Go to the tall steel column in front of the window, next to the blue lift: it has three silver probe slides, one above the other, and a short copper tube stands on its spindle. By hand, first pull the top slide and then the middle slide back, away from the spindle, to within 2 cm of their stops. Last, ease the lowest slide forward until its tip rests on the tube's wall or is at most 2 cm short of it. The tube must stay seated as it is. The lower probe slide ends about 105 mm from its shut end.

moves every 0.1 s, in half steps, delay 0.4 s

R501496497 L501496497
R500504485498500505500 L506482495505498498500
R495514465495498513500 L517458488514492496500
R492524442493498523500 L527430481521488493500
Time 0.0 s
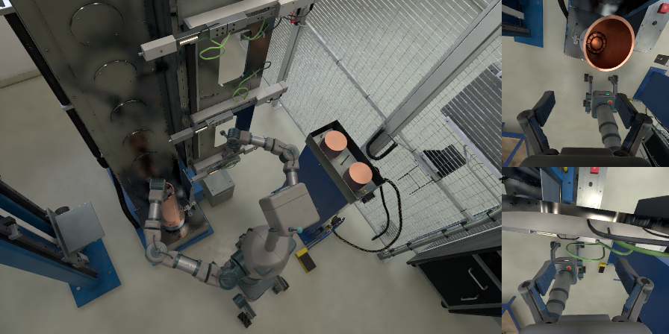C565 R524942468500600500575500566096e602898450 L433942392500600500574500567096e442894312

R491528425489498529500 L534412478526484490500
R489534417486496533500 L536402477528482490500
R487538418484496533497 L534400478529482487497
R486542419482498534500 L535400480532482488500e501480449
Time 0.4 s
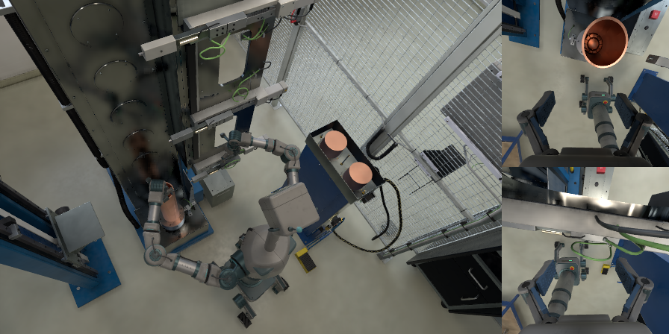C565 R523944463493600498574507567096e604900451 L436936391502600507572494570096e441893309

R486544419482500532496 L535398480532482488497e504478450
R486542421482502532500 L535398480530482489500
R487546422480502533500 L533396481531482491500
R488550424479504531500 L534398483532484492500
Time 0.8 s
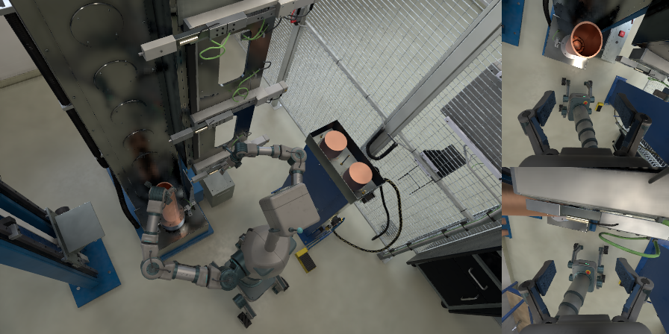C565 R520953446470595488568530567094e615908452 L443915386507595529560472575093e440889296

R487550427478506529500 L532396483532484492500
R488552433478508529497e522546490 L530396484532482492500e512478473
R489556435478510529500e517548490 L531394486532482492497
R488560440478512529500 L532394488532482494500
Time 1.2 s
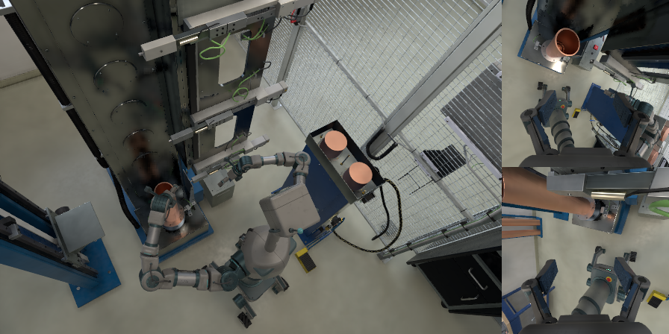C565 R516964428448582476559555560092e624918451 L450892382507585553547451573092e441885285

R489562446477514528500 L530394489533482496500
R491564449478516525500 L528392490533484496500
R492566453480518524500 L529392491533484496500e515470493
R490568458480522524497 L527390492533482496500e517466494
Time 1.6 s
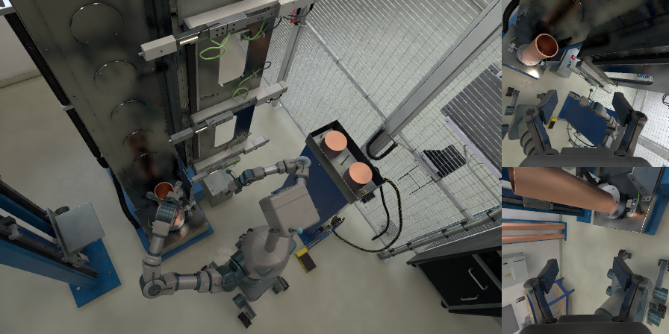C565 R513976414430564468548575546089e628928448 L457869379503569572534431564089e443880278

R492570467482524523500 L527390492534484498497e518466501
R493572475483526521500 L527390497535484500500e518466507
R493572484485528520500e529626380 L523390498535484500500e520464511
R495574494488530516500e527618363 L522390499533486501500e521464513
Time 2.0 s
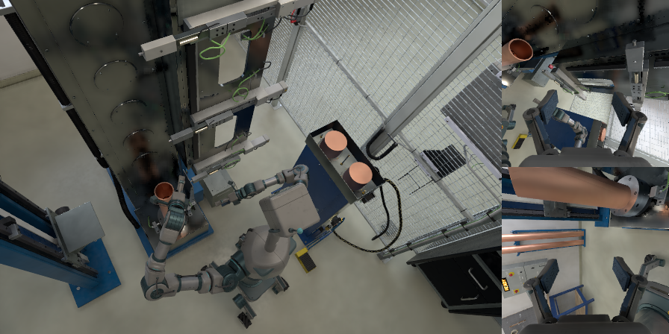C565 R510990403416545469537589527089e631945443 L463846377494549587524416549089e446875276

R496574500489534516500 L522390499536486502500e524462515
R496574506491536515500 L521388502537486503500e525464517
R499574512494536511497 L518388505537488503497e526464524
R498572516496536511500 L517388510537488503500e527464527
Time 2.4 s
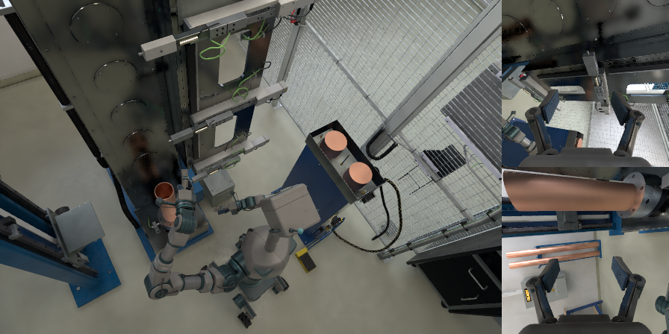C565 R508999398406528481526596509086e636972423 L468822376483526595518406529086e451866276

R498570521496538511500e469538402 L516388511537490503497e528464529
R500568524498536510500e464530420 L514392511537492503500
R501562526501534506500e459524433 L512400512535492504500
R502550519500528504500e462518449 L510418513528494505500
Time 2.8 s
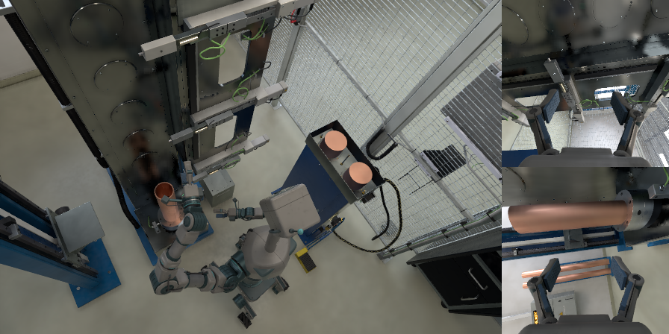C565 R507999400402517504517599497083e638989396 L472797377474500597518402505083e457858280

R502534514499522503500e469512466 L509438509521496504500
R501522508500514500500e479508479 L504462505514498502500
R501506502500506500500e491504489
R500500500e496502495 L500496500
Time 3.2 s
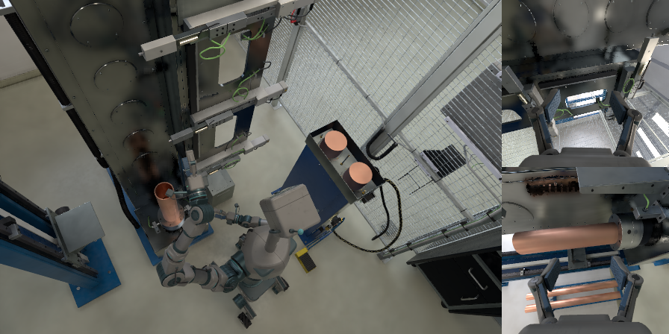C565 R506999406405510528508599493083e631996379 L474775380468476592520404482082e464850287

Re497500497
hold
L504498500
hold
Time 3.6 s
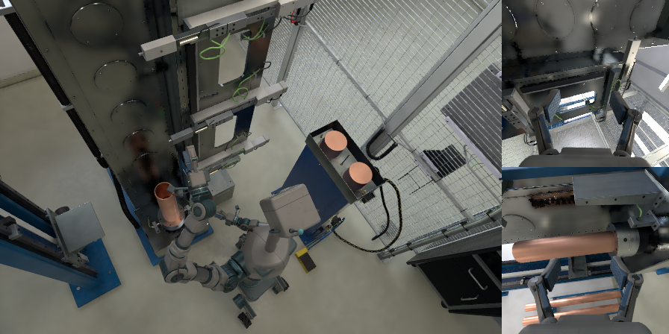C565 R507999407407509536507599492083e627997375 L475768380468468589521406474082e467847290

R502496499
L506496499
R502496499
hold
R503496501 L504496498
hold
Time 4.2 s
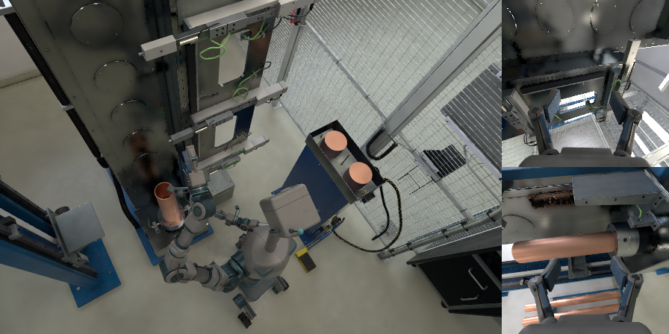C565 R506999407407509536507599492083e626997374 L475768381468468589521406474082e467847290

B501500499
B508503493
B522509481
B536514470
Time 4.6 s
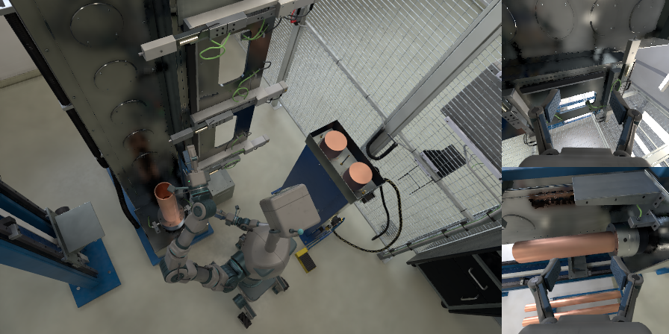C565 R507999407407509536507599492083e627997374 L475768381468468589521406474082e467847290

B544517463
B546518461
B543516464
B533512471
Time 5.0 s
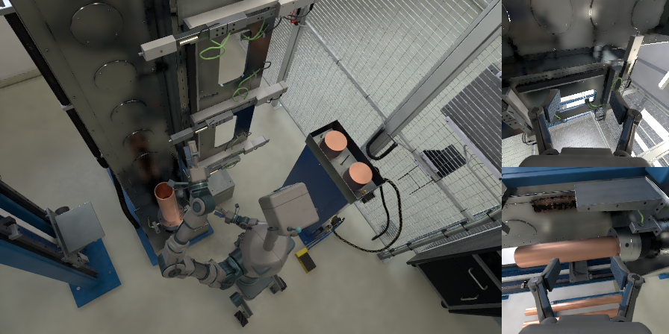C565 R505999413409509540506599492083e624997375 L474767387472468590521406473082e462847295

B519506483
hold
hold
hold
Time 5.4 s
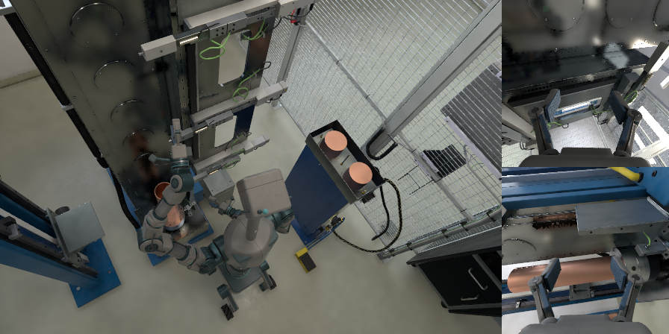C565 R496999430414510550506599491083e612997379 L460768409481468593517406471082e442847318

hold
hold
hold
hold
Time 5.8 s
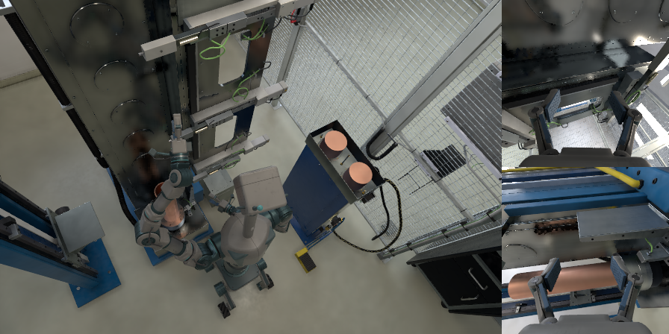C565 R497999433415509551505599491083e610997380 L462768412484468593517406470082e438847325

R501496497
hold
hold
R502494499 L504494498
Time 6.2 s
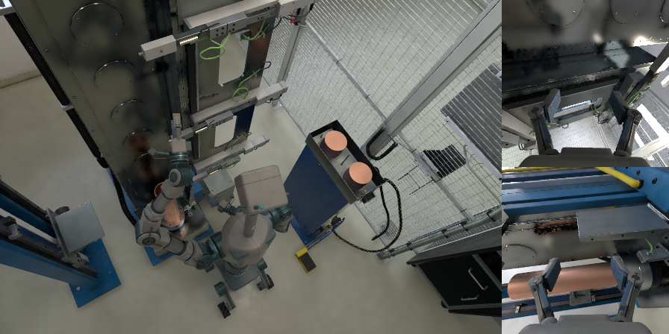C565 R496999433415509551505599491083e609997380 L461768412483468593517406471082e437847324

R500488500e500492504 L506486495e499494507
R501478502e500480509 L508478494e498486510
R501468502e500470509 L506468495e497478508
R502462499e499464507 L505462498e499470507
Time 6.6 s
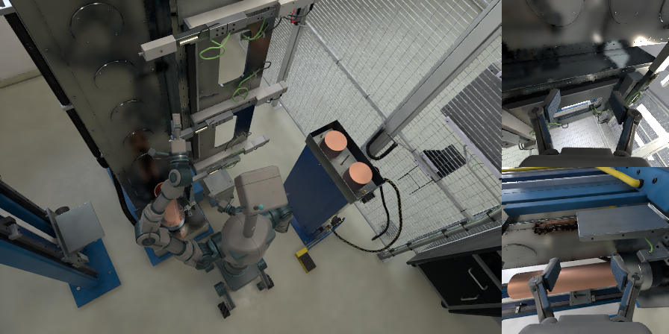C565 R496999433415509551505599491083e609997380 L461768412483468593517406471082e437847324

R502456499e500460504 L505454498e501464508
R502448499e502458499 L504448498e504462509
R502444499e502458499 L504444498e507458510
R502450499e499458503 L504452498e502460505
